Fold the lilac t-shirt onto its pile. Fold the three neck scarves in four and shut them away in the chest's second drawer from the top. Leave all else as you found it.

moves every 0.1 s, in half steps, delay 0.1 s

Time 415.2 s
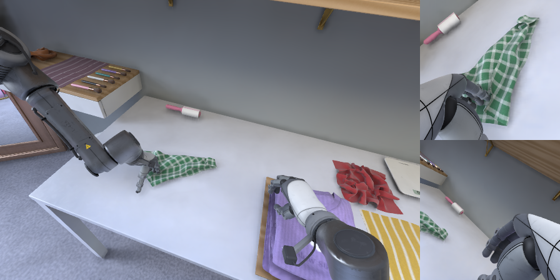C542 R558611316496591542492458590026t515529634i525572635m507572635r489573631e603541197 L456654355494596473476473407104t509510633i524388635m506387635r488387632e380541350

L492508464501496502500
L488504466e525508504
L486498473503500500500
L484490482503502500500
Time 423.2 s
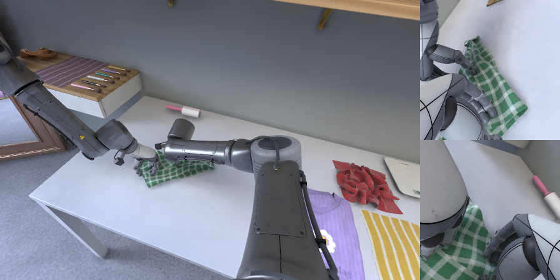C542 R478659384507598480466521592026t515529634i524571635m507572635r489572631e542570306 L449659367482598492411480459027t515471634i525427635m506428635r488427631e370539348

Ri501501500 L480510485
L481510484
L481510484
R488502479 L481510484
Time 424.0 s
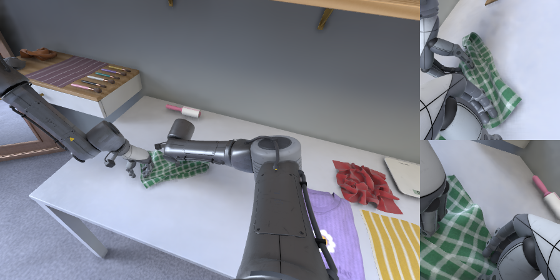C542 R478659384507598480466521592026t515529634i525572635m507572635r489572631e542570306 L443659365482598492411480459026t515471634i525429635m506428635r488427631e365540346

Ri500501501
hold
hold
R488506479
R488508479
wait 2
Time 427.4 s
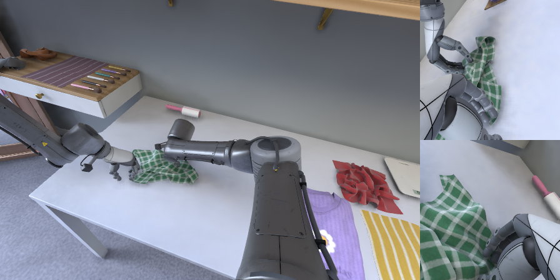C542 R478660384507598481466521592026t515529634i525572635m507572635r489572631e542570306 L432656360487599494410486459026t515471634i525429635m506428635r488427631e349541339

L510502500506500484500
L509504499507500485500
L506504498506500488500
L502504496503500493500
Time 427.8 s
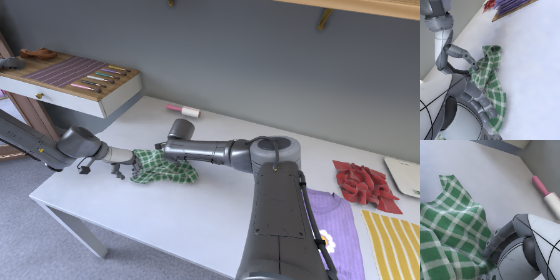C542 R478659385507598481467521592026t515529634i525571635m507572635r489572631e542570306 L435656361498600499409498459026t515471634i525429635m506428635r488427631e342549334

hold
L501506494
Ri500506501 L501506494500500500500
hold
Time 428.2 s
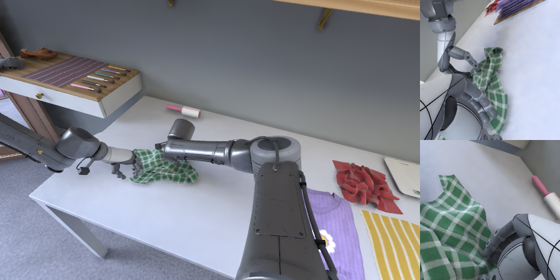C542 R478659385507598481467521592026t515529634i525571635m507572635r489572631e542570306 L435656361500600500409500459026t515471634i525429635m506428635r488427631e340551332

hold
Ri501506501
hold
L500506493
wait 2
L500506493
hold
Lt500499500m500501500
L501506494500504500500t500497500i500501500r500503500
L502506496500508500500t501492498i500504499m500502499
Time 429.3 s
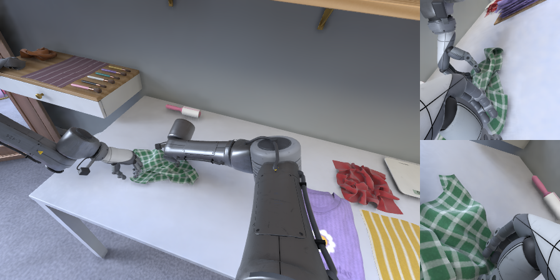C542 R478659385507598481467521592026t515529634i525572635m507572635r489572631e542570306 L435656361500600500409500459025t515470634i525429635m506429635r488427631e340552332

L505508497498514501500t500497500i500501500m500501500
L507510500498520501500t500501500m500501500
L507510500500524500500
L509508499500524500500
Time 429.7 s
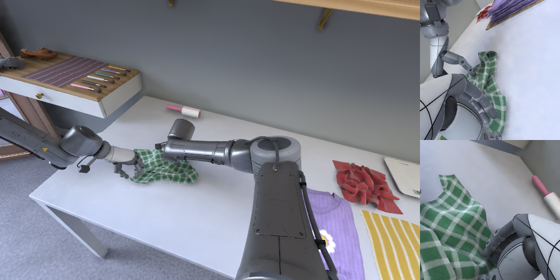C542 R478659385507598481467521592026t515529634i525572635m507572635r489572631e542570306 L437656362500600500404501471021t516467634i525430635m506430635r488430631e342550334

Ri500506502 L509510499498524501500
L508510501498524501500
L506512498498522501500
L504518495500514500500
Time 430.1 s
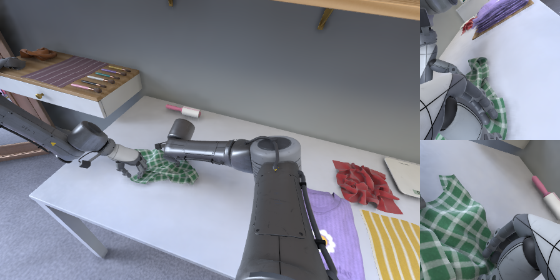C542 R478659385507598481467520592026t515529634i525571636m507572635r489572631e542570306 L439657363501600500401501489022t516468634i525430635m506430635r488430631e348547338

L502520496501508502500
L500520493
Ri501507501 L499514496
hold
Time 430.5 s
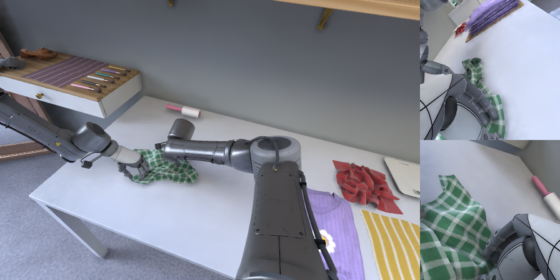C542 R478659385507598481467520592026t515529634i525571636m507572635r489572631e542570306 L440660363500600501400500494022t516468634i525430635m506430635r488430631e351548339

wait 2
Lt500497500i500503500m500504500r500504500
L501508494t501496500i500504500m500505500r500505500
Lt501496500i500504500m500505500r500505500
Ri500506500 L501508494t501496500i500504500m500505500r500505500
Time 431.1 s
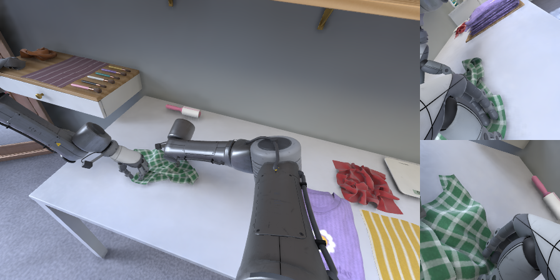C542 R478659385507598481467520592026t515529634i525572636m507572635r489572631e542570306 L440660363500600501400500494016t516466634i525433635m506434635r488433631e351549339

Lt501497500i500504500m500505500r500505500
L500508493t501497500i500505500m500505500r500505500
L501508492t501496500i500505500m500505500r500505500
Rt500504499i500502501r500498500 L503508493i500505500m500505500r500505500
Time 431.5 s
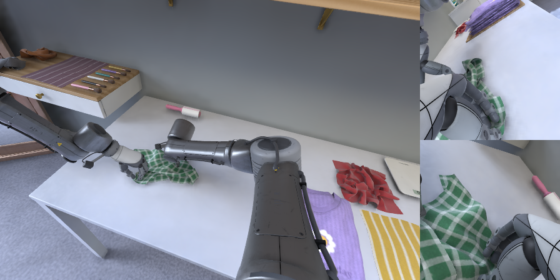C542 R478660385507598481466521592026t515529634i525572635m507572635r489572631e542570306 L441660363500600501400500494007t517462634i525438635m506440635r488440631e351549340

Rt501508498i500499500m500499500r500496500 Lt501496500i500505500m500505500r500505500
Rt501511497i500496499m500497499r500497500 L500508493t501496500i500505500m500505500r500505500
Rt500508498 Li500505500m500505500r500504500
Rt500504500i500498500r500499500 Lt501495500i500505499
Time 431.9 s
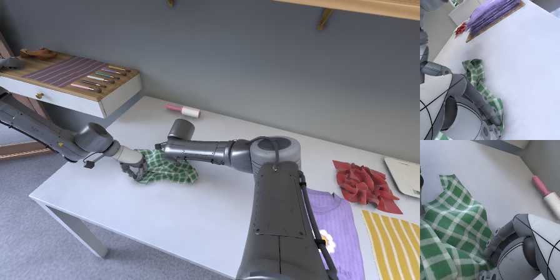C542 R478660385507598481466521592017t516537632i524570634m507571635r489569631e542570306 L441660364500600501400500494000t517458635i525444636m506445636r488446632e352549340

Rt499500501 Lt501496499i500503499m500501499
Rt499498501i500501501m500500501r500498500 Lt502482494i497509497m500506497
Rt499497501r500498500 Lt504467484i495517492m499511494
Rr500498500 Lt506457476i493524488m498515492
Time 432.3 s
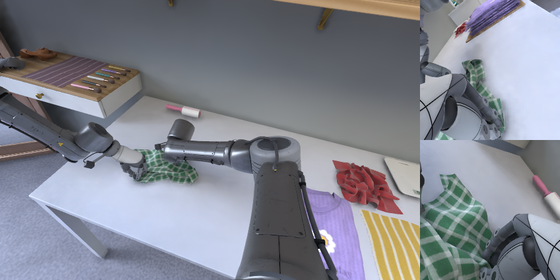C542 R478660384507598480466521592013t517539633i524568634m507569634r489567631e542570306 L441660364500600501400500494000t517458635i525447635m507446636r488448632e352549340

Rt499497501 Lt505461477i494523488
Rr500499500 L498502494t504466479m499506496
Ri500502501 L498496494t504466479
Rr500499500 L494488492498498501500t504466480
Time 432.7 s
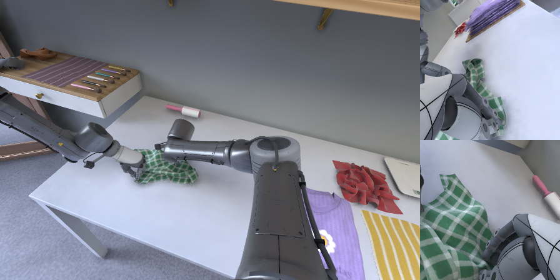C542 R478660384507598480466521592016t516536634i524568634m507569635r489565631e542570306 L441660363500600501400500494000t519449632i526445636m506458630r488448632e352549340

L487482489t504466480
L481484487500496500500t504466480
Rt500499500m500499500 L472490485500492500500t504467480m499503499
L470494485498492501500t504466480
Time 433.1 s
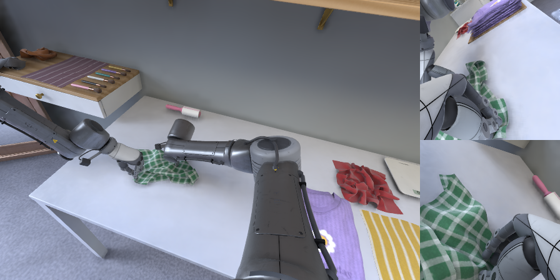C542 R478660385507598480466521592017t516535634i524568635m507569635r489565631e542570306 L439656363500600501400500492000t519449632i527445636m506457630r488448632e349545338

L470492485498492501500t499506502i498501499m501488505r500496500
L470492485500492500500
L470494485500492500500t499502501i498504498m500489504r500497500
L474496484498494501500t501486494i496515494m500496502
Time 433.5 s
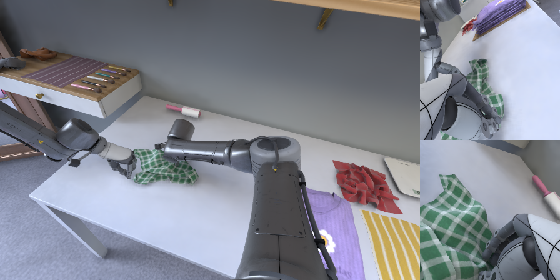C542 R478660385507598480467521592017t516534634i524568635m507568635r489565631e542570306 L433653361500600501401500486000t519449633i526441637m506455631r488445631e342543334

L479498488498496501500t501483493i496516494
L487500489t502492496i497511496m500497502
L494504492500498500500t500501499i498506498m500495503
Lt499506501i499503499m500493503
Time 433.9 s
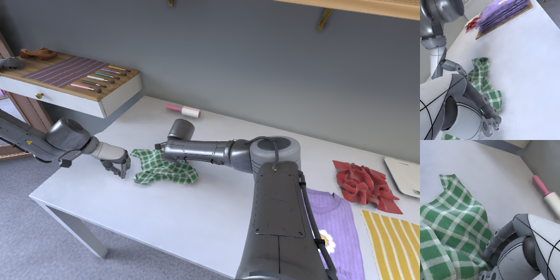C542 R478660384507598480467521592017t516534634i524568635m507568635r489565631e542570306 L428651359500600500402500482000t519448633i526442637m506452632r488445631e338541331

Lt499503500i499504499m500494503
hold
L501506494t499506500i500500499m500491503r500496500
L503506493t497517502i502488501m500486503r500491500
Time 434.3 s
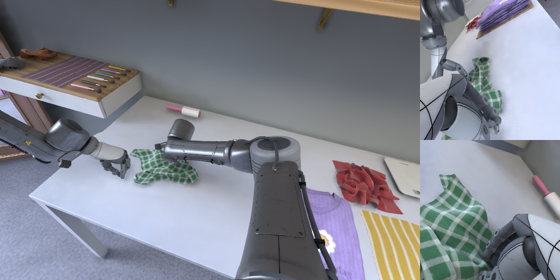C542 R478660384507598480467521592017t516534634i524568635m507568635r489565631e542570306 L428651359500600501402501482000t518452632i526442637m506451633r488444631e337542330

L504508495t496526501i501478500m500475503r500478501
L507508495t496523501i501478500m500483500r500483500
L508508494i498487499m500484500
L508508494t499505500r500494499
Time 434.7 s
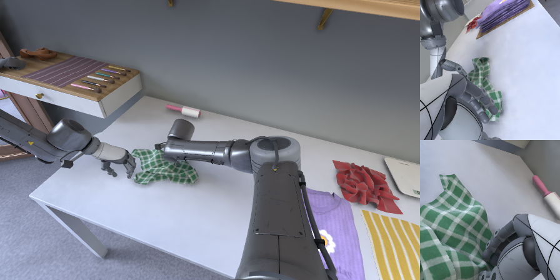C542 R478660384507598480466521592017t516534634i524568635m507568635r489565631e542570306 L430652359500600501402501482038t514478634i527421637m506426635r488424632e338542331

L507508495t500501500i499500499r500495500
L507508495m501499500
L508508494t500499500
L508508494
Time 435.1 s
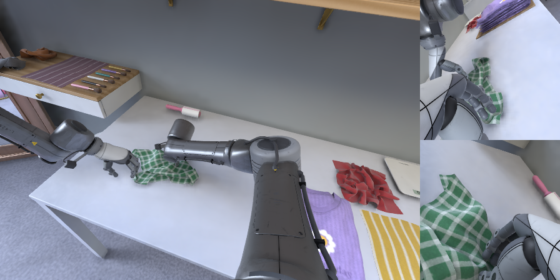C542 R478660384507598480466521592017t516534634i524568635m507568635r489565631e542570306 L431652360500600501402500482045t514480634i526419635m506420636r488419631e340543332

L508508494i499501500
L508508494
L507508495
L504506495
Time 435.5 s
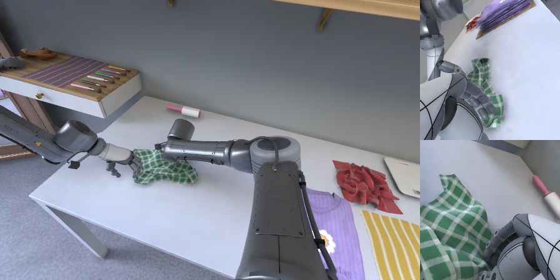C542 R478660384507598480466521592017t516534634i524568635m507568635r489565631e542570306 L434653360500600501402501482044t514479634i525420635m507420636r488419632e341544333

L503506493
L500506493
hold
hold
L504506495499498498500
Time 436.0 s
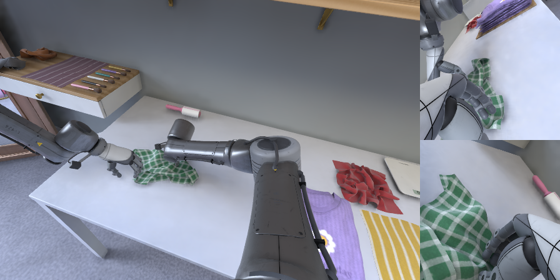C542 R478660384507598480466521592017t516534634i524568635m507568635r489565631e542570306 L434653360500600501402501482043t514479634i525420635m507420636r488419632e342545334

L510508497499496496500
L519512499501492492500
L523512501503488490500
L524512500505488489500
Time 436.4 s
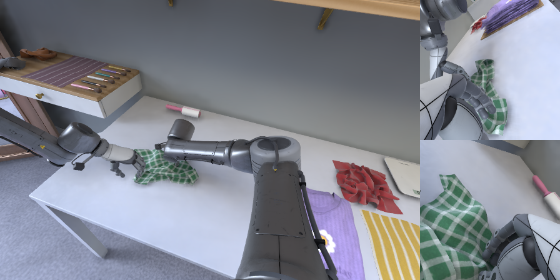C542 R478660385507598481466521592017t516534634i524568635m507568635r489565631e542570306 L438654361505600501403505477043t514479634i525420635m507420636r488419632e341549333

L526512501504488488500
L526512501504488488500
L524514503504490488500
L517520500503492490500
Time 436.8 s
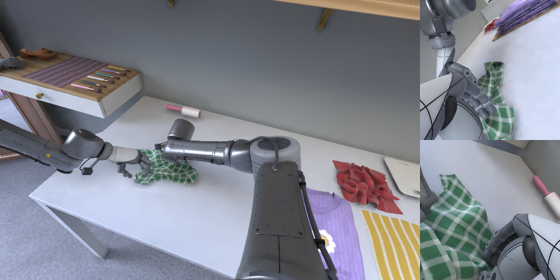C542 R478660384507598481466521592017t516534634i524568635m507568635r489565631e542570306 L444655363513599505406514469043t514479634i525420635m507420636r488419632e338561330

L510524497502494496500
L504524495
L501520494
hold
